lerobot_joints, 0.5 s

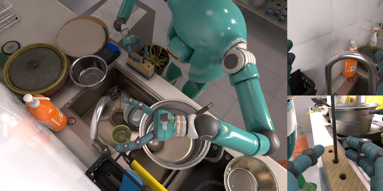R joints 9 65 -20 126 141 -48 -1, 281 -109 331, -2 100 -9, 100 2 0, 33, tips 0 -26 145, 12 25 146, -12 24 147. L joints 47 79 -1 112 -96 35 -84, 577 260 651, 82 -57 -7, -57 -82 -3, 126, tips 0 75 145, 12 -74 147, -12 -74 147. Torso joints 457. Base. Camera 640 433 1228, -25 -34 -91, -85 52 4
{"right_j1.pos": 9.0, "right_j2.pos": 64.8, "right_j3.pos": -19.9, "right_j4.pos": 126.2, "right_j5.pos": 140.6, "right_j6.pos": -47.7, "right_j7.pos": -0.7, "right_grip.pos": 26, "right_thumb_x.pos": 0.0, "right_thumb_y.pos": -25.9, "right_thumb_z.pos": 145.1, "right_index_x.pos": 11.5, "right_index_y.pos": 24.9, "right_index_z.pos": 146.5, "right_middle_x.pos": -11.5, "right_middle_y.pos": 23.7, "right_middle_z.pos": 146.6, "left_j1.pos": 46.7, "left_j2.pos": 78.6, "left_j3.pos": -0.6, "left_j4.pos": 112.3, "left_j5.pos": -95.7, "left_j6.pos": 34.8, "left_j7.pos": -83.7, "left_grip.pos": 100, "left_thumb_x.pos": 0.0, "left_thumb_y.pos": 75.2, "left_thumb_z.pos": 145.4, "left_index_x.pos": 11.5, "left_index_y.pos": -74.1, "left_index_z.pos": 146.5, "left_middle_x.pos": -11.5, "left_middle_y.pos": -74.1, "left_middle_z.pos": 146.5, "t1.pos": 457.3, "forward.pos": 0.0, "left.pos": 0.0, "turn_left.pos": 0.0}

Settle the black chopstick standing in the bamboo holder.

{"right_j1.pos": 10.3, "right_j2.pos": 64.0, "right_j3.pos": -21.6, "right_j4.pos": 126.8, "right_j5.pos": 138.9, "right_j6.pos": -46.1, "right_j7.pos": 0.4, "right_grip.pos": 17, "right_thumb_x.pos": 0.0, "right_thumb_y.pos": -20.0, "right_thumb_z.pos": 145.1, "right_index_x.pos": 11.5, "right_index_y.pos": 17.8, "right_index_z.pos": 146.4, "right_middle_x.pos": -11.5, "right_middle_y.pos": 17.2, "right_middle_z.pos": 146.5, "left_j1.pos": 46.7, "left_j2.pos": 78.6, "left_j3.pos": -0.6, "left_j4.pos": 112.3, "left_j5.pos": -95.7, "left_j6.pos": 34.8, "left_j7.pos": -83.7, "left_grip.pos": 100, "left_thumb_x.pos": 0.0, "left_thumb_y.pos": 75.2, "left_thumb_z.pos": 145.4, "left_index_x.pos": 11.5, "left_index_y.pos": -74.1, "left_index_z.pos": 146.5, "left_middle_x.pos": -11.5, "left_middle_y.pos": -74.1, "left_middle_z.pos": 146.5, "t1.pos": 457.4, "forward.pos": -0.2, "left.pos": 0.1, "turn_left.pos": 0.0}
